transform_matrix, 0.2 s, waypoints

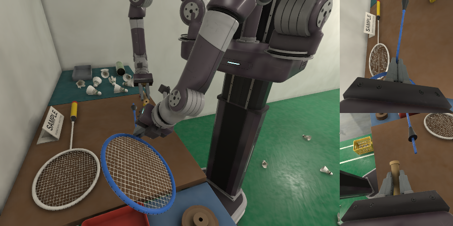R 252 -304 117, 34 62 -71, 89 -45 3, 20. L 460 -37 160, 16 -70 -70, -67 44 -60, 6. Base. Camera 691 355 490, -58 -64 -50, -74 67 2
right matrix: 0.300 0.892 0.339 0.252 0.641 -0.451 0.621 -0.304 0.707 0.031 -0.707 0.117; gripper: 0.020
left matrix: -0.724 -0.670 0.162 0.460 -0.565 0.441 -0.697 -0.037 0.396 -0.597 -0.698 0.160; gripper: 0.006
base: 0.000 0.000 0.000

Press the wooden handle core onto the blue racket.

right matrix: 0.299 0.892 0.339 0.267 0.641 -0.451 0.621 -0.315 0.707 0.031 -0.707 0.117; gripper: 0.000
left matrix: -0.724 -0.670 0.163 0.460 -0.565 0.441 -0.697 -0.036 0.395 -0.597 -0.698 0.160; gripper: 0.000
